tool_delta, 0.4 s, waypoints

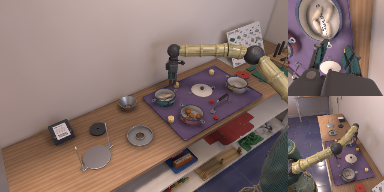R 174 956 1303, 0 100 0, -1 0 100, 55. Base. Camera 1087, -2 65 76, 100 3 0

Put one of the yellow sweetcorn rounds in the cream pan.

R439571543500499559500 B500500500
